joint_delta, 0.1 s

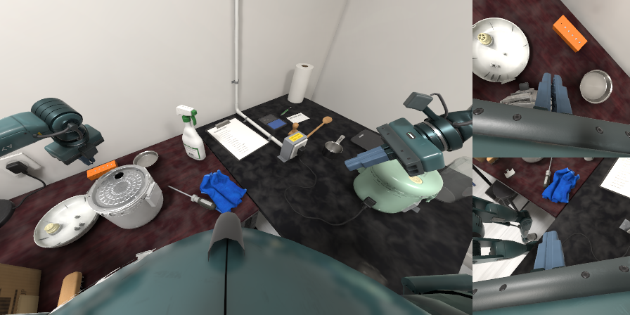R joints 85 97 -83 122 -49 68 -63, 336 -287 296, 11 70 -71, 99 -17 -1, 0. L joints 75 71 -80 101 -121 90 95, 473 466 193, 18 40 -90, 91 -42 -1, 4. Torso joints 403. Base. Head -2 47. Camera 108 -3 580, 68 -3 -74, -4 -100 0

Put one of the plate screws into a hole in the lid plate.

R500500500500500500500503 L494495506588504551579501 B500500500
